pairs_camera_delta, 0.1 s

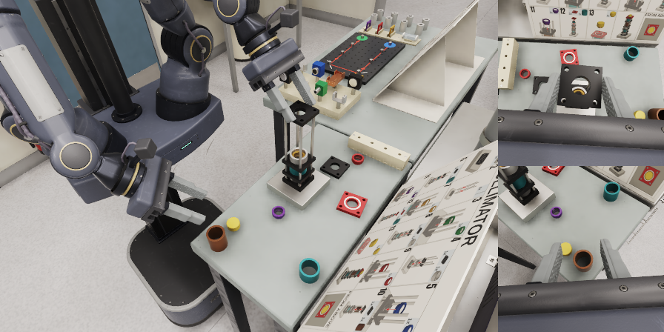R -95 74 620, 79 40 46, 4 72 -70, 48. L 98 -113 644, 54 82 20, -69 56 -45, 53. Base. Camera 630, -9 -69 -72

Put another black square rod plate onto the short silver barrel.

R: position x=+0 y=+0 z=+0 | L: position x=+1 y=+3 z=+3 grip=-10 | base forward=+0 left=+0 turn_left=+0.0
